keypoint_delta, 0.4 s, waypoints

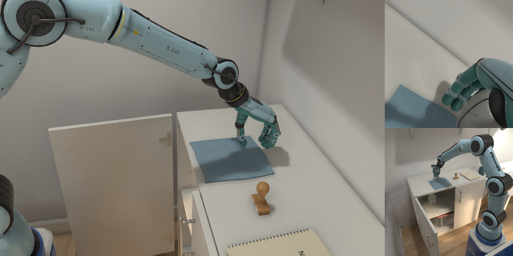R 187 589 891, 0 100 0, 97 0 23, 39, tips 18 28 148, 25 84 149, 5 84 149, -15 85 145, -33 88 130. Camera 992, 1 53 85, 100 -1 0

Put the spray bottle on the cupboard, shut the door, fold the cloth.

R502511496495500498504501499t500500500i500500500m500500500l500500500
